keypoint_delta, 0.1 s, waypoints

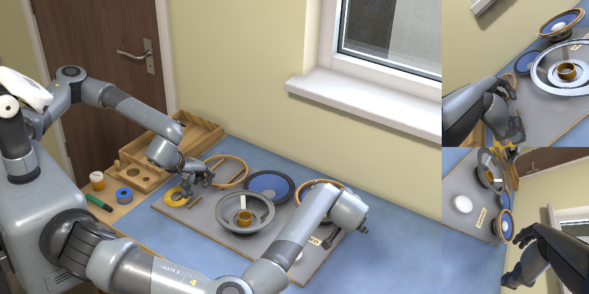R 301 1005 1044, 56 78 28, -39 -5 92, 67, tips 17 5 124, 27 88 125, 6 89 125, -13 40 66. L -111 1096 1270, 1 100 -1, -67 0 -74, 21, tips 17 -21 108, 26 -72 108, 6 -44 75, -13 -40 67. Base. Camera 1193, -2 59 80, 100 4 0

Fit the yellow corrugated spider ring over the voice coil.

R499501500503498495500498504t500500500i500500500m500500500r500500500 L441522538500501505495501497t500498500i500502500m500500500r500500499 B500500500
